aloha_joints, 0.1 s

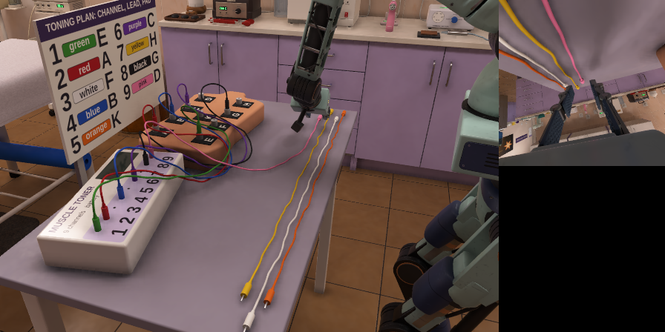R joints -7 55 -6 113 -84 51 -16, 483 -212 49, 11 -81 -57, 99 14 0, 40. Torso joints 386. Base. Camera 133 965 549, 38 -78 -49, -90 -44 -1
[-0.125, 0.952, -0.099, 1.974, -1.466, 0.886, -0.272, 0.29, 0.386, 0.000, 0.000, 0.000]

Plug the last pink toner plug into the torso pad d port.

[-0.091, 0.978, -0.124, 1.946, -1.495, 0.856, -0.276, 0.14, 0.386, 0.000, 0.000, 0.000]
